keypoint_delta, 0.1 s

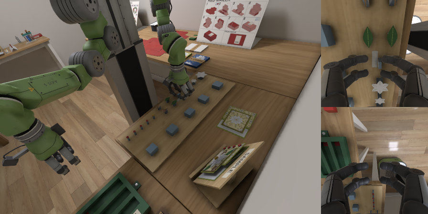R -367 402 244, 2 100 3, -71 0 70, 22, tips 18 -19 131, 18 19 130, -18 19 131, -18 -19 130. L 13 488 595, 0 100 0, -67 0 74, 26, tips 19 21 130, 18 -21 130, -18 -21 130, -18 21 130. Base. Camera 1312, -12 67 73, 98 18 0

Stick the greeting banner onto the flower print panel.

R500500500497500503504500496t500499500i500500500m500500499r500500500 L500512500496501504502501497t500500500i500500500m500500500r500500500 B500500500
